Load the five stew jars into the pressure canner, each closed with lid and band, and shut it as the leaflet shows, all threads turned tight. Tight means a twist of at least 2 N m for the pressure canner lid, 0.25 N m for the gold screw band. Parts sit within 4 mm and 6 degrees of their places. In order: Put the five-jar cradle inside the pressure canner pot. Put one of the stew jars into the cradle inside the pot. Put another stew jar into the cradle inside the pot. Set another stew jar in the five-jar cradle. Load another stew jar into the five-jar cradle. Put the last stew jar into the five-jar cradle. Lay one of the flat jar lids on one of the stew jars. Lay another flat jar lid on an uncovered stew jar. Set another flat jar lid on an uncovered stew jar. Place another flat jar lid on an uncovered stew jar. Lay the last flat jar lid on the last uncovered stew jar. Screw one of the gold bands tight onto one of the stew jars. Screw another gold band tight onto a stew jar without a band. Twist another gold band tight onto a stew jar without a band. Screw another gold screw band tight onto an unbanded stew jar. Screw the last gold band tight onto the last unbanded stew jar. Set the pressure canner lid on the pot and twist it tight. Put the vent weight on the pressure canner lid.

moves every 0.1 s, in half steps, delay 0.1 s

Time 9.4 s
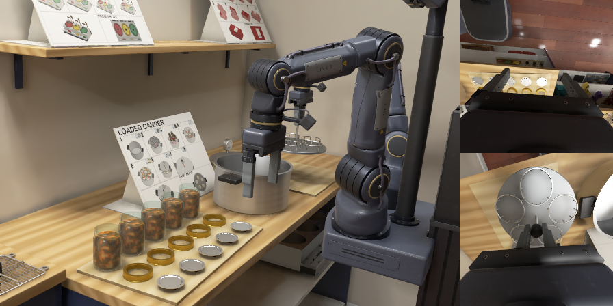C515 R570594733500600500447500415023e631516688 L522586508500600500451500413110e585513550

R442488407499468502500
R441496409500470500500
R441498409500472500500e465498478
R440498407500472500500
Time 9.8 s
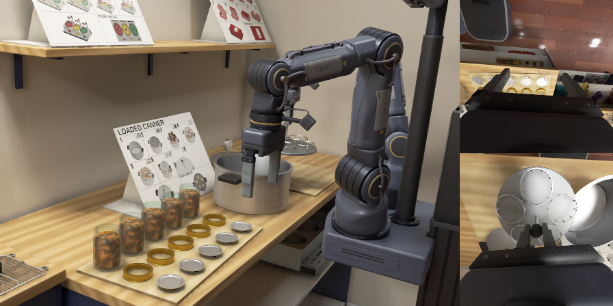C515 R557593714500600500468500405023e626515685 L522587508500600500451500413110e585513550

R442496407499470502500
R443496410499470502500
R443496410500472500500
R442496407500472500500
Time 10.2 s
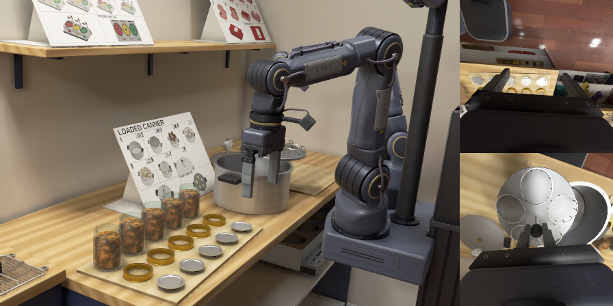C515 R544593695500600500489500401023e618516680 L522587507500600500451500413110e585513550

R446498413498472499500
R451498423497474501500
R462498441499480502500
R476496458500486500500
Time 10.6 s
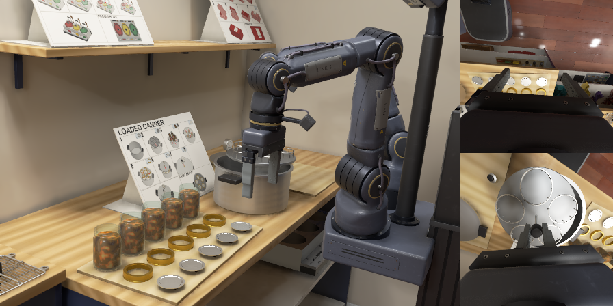C515 R533593677500600499508499400023e609518675 L522587507500600500451500413110e585513550

R485496474500492500500
R490496484499494502500
R495498490
hold
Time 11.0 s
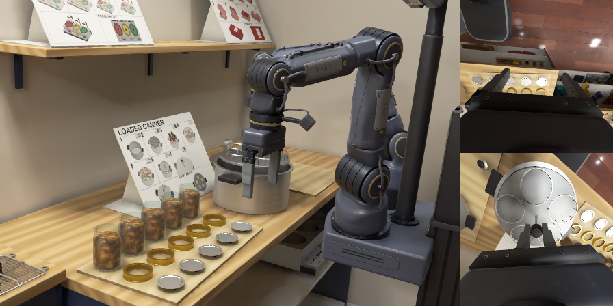C515 R529593672500600500514500401023e606519674 L522587507500600500451500413110e585513550

hold
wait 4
R504496501
R505496504
hold
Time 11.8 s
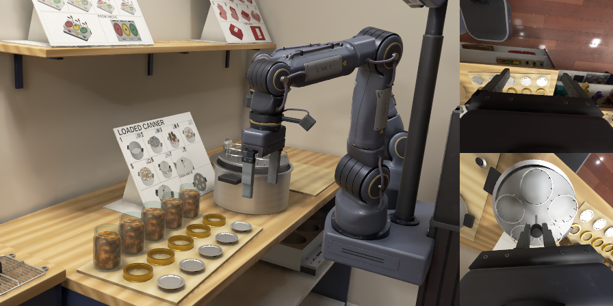C515 R529593671500600500514500401023e606519674 L522587507500600500451500413110e585513550

hold
hold
R503512505500498500500
R503532511500496500500
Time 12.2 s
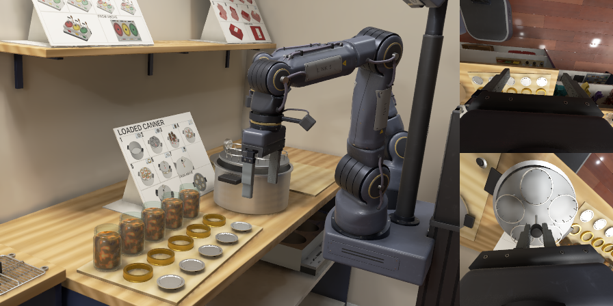C515 R529593672500600500514500401023e606519674 L522587507500600500451500413110e585513550

R505564512
R504586506
R504604501
R502604501
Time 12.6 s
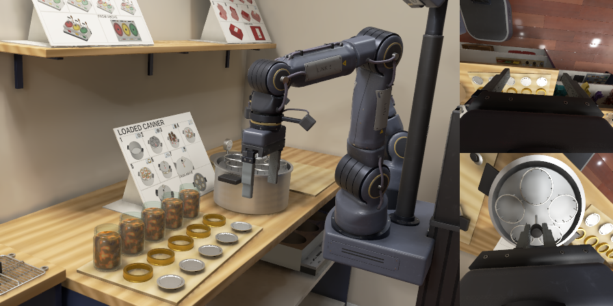C515 R529608673500600500516500401023e602522675 L522587507500600500451500413110e585513550

R504588501
R504568499e471518493
R504546499
R504534499
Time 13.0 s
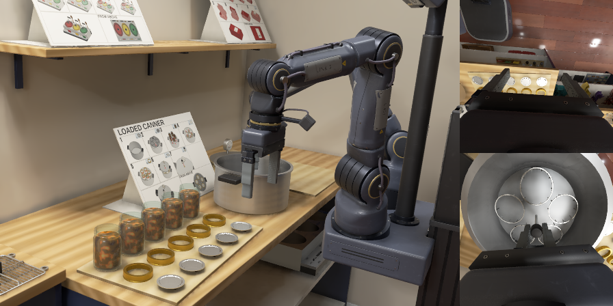C515 R529626673500600499516499401023e595526674 L522587507500600500451500413110e585513550

R504522501
R502516501
hold
hold
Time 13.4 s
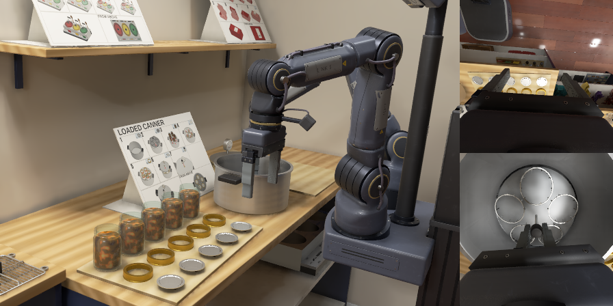C515 R529631673500600500516500401023e593527674 L522587507500600500451500413110e585513550

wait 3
R502500501500500500540 L502498501500500500464
R502500501500500500540
R502500501500500500540
R502500501500500500540
R504500501500500500540
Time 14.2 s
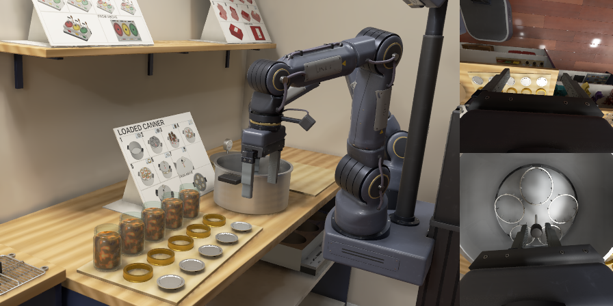C515 R529631673500600500516500401050e593527674 L522587507501600500451500413099e585513550

hold
hold
hold
hold
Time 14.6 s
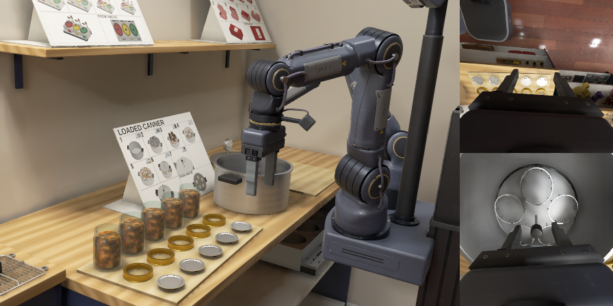C515 R529631673500600500516500401076e593527674 L522587507501600500451500413074e585513550

hold
R502490501 L501502509
R502474501 L496506526500502500500
R503448503 L487512553500504500500
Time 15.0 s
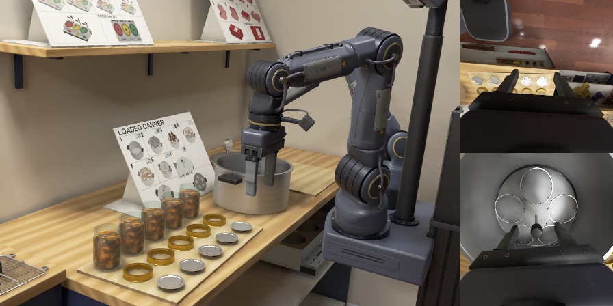C515 R529628673500600500516500401076e594527674 L521588511501600500450501413074e586513551

R506422506 L477520579500506500500
R517412518500504500500 L471526596499506502500
R534416538500510500500 L467530607500506500500
R552438561500514500500 L467530607500506500500
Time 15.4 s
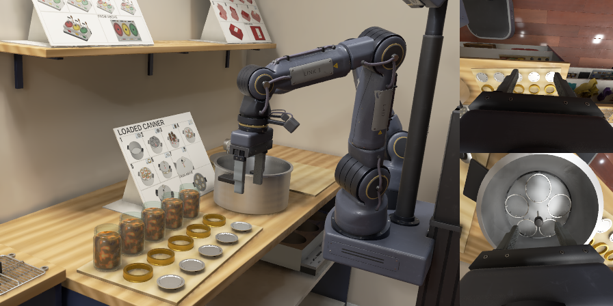C515 R532613677500600500513500401076e604521676 L515593528501600500447500415074e587513550

R564460575500518500500 L467530607502508501500
R570476584501520498500 L467530607501508503500
R571482584501520498500 L467530609499506502500
R570484584500518500500 L467530607500506500500
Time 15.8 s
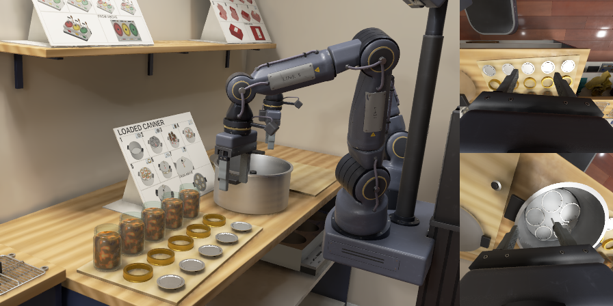C515 R547606696500600500498500400076e617517682 L506600553500600499443499418074e581515547

R570484584500520500500 L468530605502506501500
R571484584500520500500 L467530607502508501500
R571484586501520498500 L467530607502508501500
R570484584501520498500 L466530605500506500500
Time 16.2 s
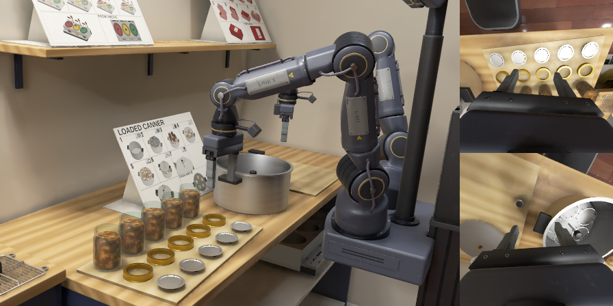C515 R560603712500600500485500401076e628516686 L500606573501600500439500421074e567519546

R568484583500520500500 L466530605499506502500
R565484578500518500500 L468530605501506503500
R559486570501516498500 L468530605502508501500
R547488555503512499500 L465530607502508501500e416542538
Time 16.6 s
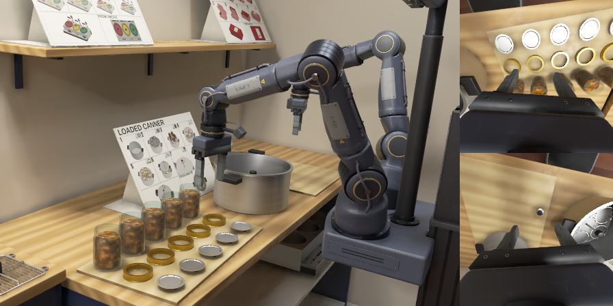C515 R573600728500600499472499404076e635515689 L492613595500600500435500424074e550525551

R534492538502508501500 L466530605500506500500
R524494524500506500500 L468528599499506502500
R516496516500504500500 L472526594501506503500
R510498509 L477522577502504501500
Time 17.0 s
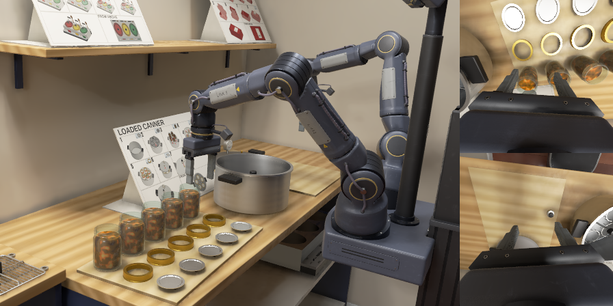C515 R578599735500600500467500405076e637515689 L484620619500600500431500427074e535534562

R506498502500502500500 L483516551502504501500
R503498499 L489510534
L493504521
L496502511
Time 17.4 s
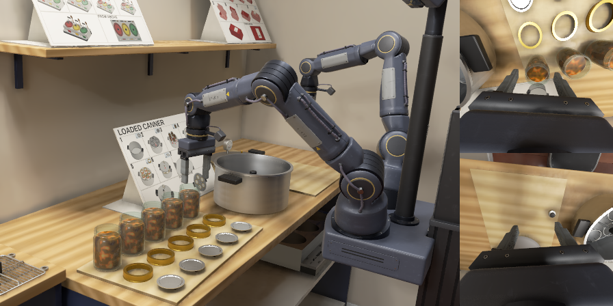C515 R579599735500600500467500406076e637515689 L482622625500600500430500428074e530538568

hold
hold
L503498499
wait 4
R501498496 L503496497
hold
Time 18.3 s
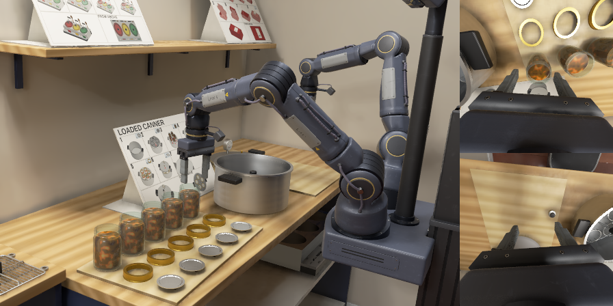C515 R579599735500600500467500406076e637515689 L482622626500600500430500428074e530538569

L503498499
hold
hold
L494504500
L485510501
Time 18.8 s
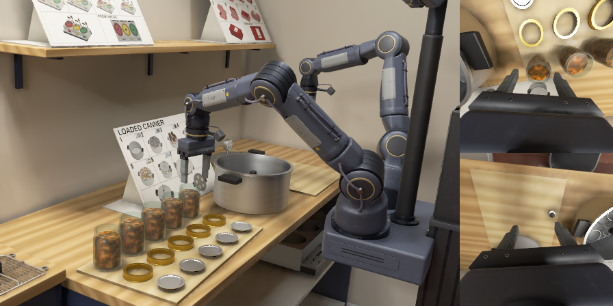C515 R578599735500600500467500406076e638515689 L482622626500600500430500428074e530539569

L484524503
L491532501
L496532499
L499524497
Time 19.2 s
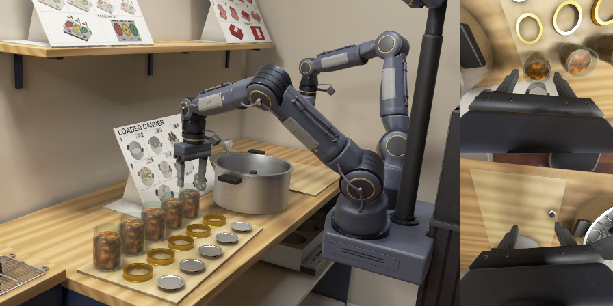C515 R578599735500600500467500406076e638515689 L479627627500600500430500428074e527542571

L501516498
L503510499
L503504499
hold
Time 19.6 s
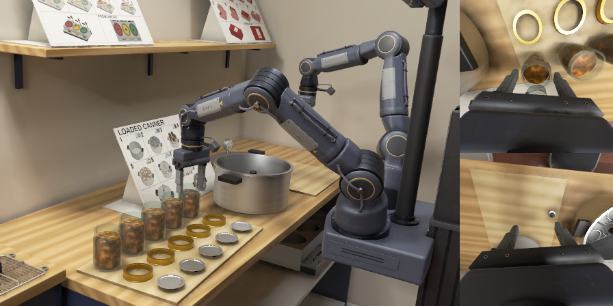C515 R578599735500600500467500406076e638515689 L479631626500600500430500428074e526543571

hold
hold
hold
L503498499500500500474
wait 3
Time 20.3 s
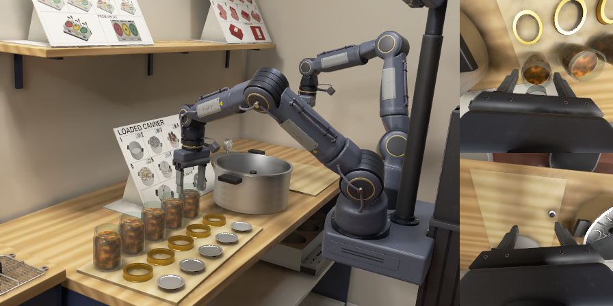C515 R578599735500600500467500406076e638515689 L479631626500600500430500428061e526543571

hold
hold
L502490501
L502476501
L500448500
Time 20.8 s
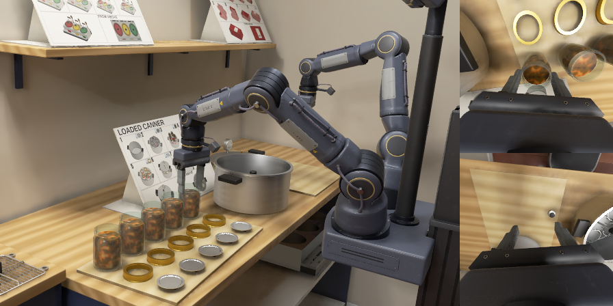C515 R578599735500600500467500406076e638515689 L479628626500600500430500428061e527542571

L501418498e517480493
L504398501e521476494
L506388506e521476500
L515394519
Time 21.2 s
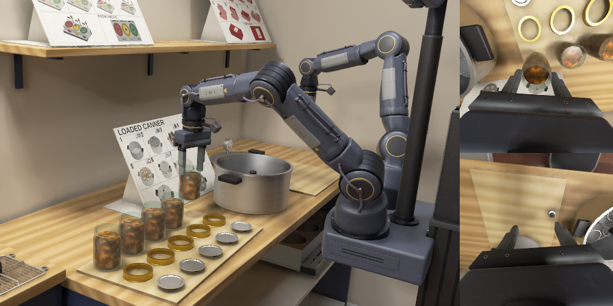C515 R578599735500600500467500406076e638515689 L479610627500600500430500428061e531537570

L524406537
L537424560
L549450577
L556474586
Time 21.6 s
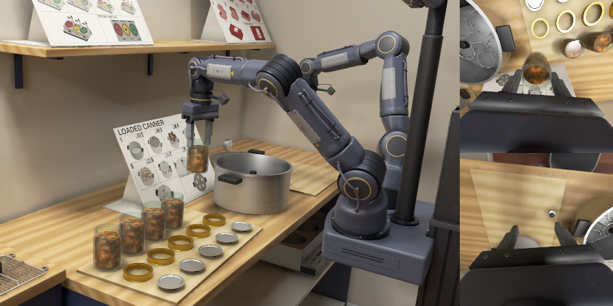C515 R578599735500600500467500406076e638516689 L486595639500600500430500428061e534534577

L558490588
L558498588
L559500591500502500500
L557500590
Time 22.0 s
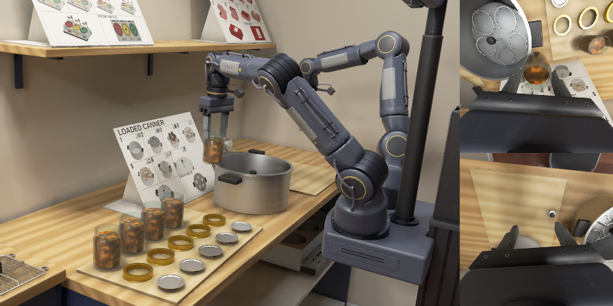C515 R578599735500600500467500406076e638516689 L498594658500600500430500429061e536535589

L557500590e505520569
L556500586e507522568
L548500572
L538498557
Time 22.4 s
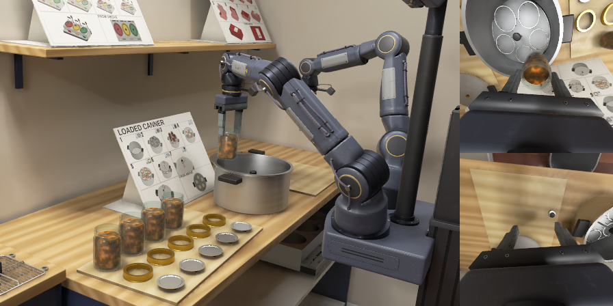C515 R579599735500600500467500406076e638515689 L509595676500600499430499429061e537539603

L529498541
L519496525
L512498514
L506496506
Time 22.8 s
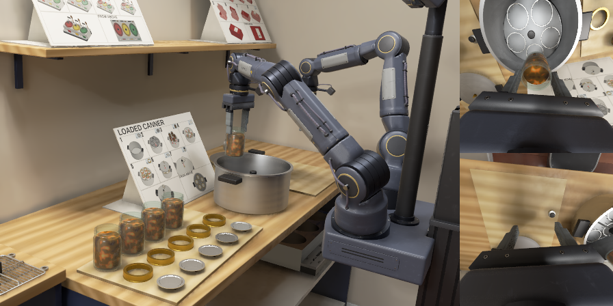C515 R579599735500600500467500406076e638515689 L513595683500600500430500429061e539541609

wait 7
L501496496
hold
hold
L502514494
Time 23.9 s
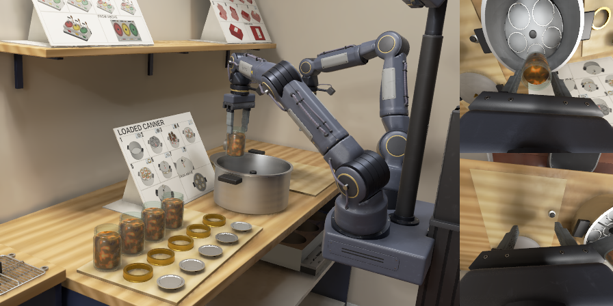C515 R579599735500600500467500406076e638515689 L513595683500600500430500429061e540541609

L504534495
L504564495
L503584497
L501596496
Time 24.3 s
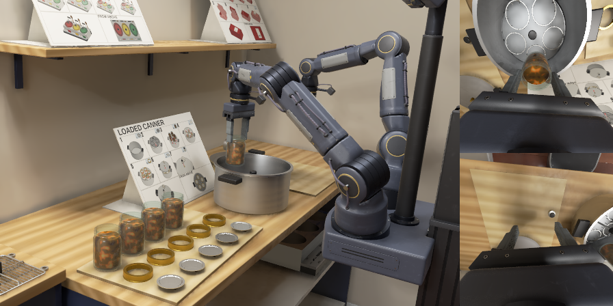C515 R579599735500600500467500406076e638515689 L514608683500600500430500429061e537542608

L501590496e476528503
L503570497
L501550496
L503536499
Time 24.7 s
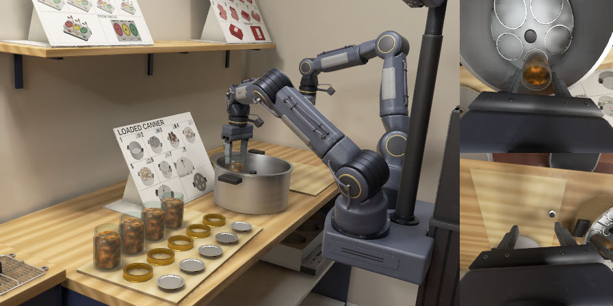C515 R579599735500600500467500406076e638515689 L514625683500600500430500429061e534547609

L501532498
L501522496
L501514496
L501504498
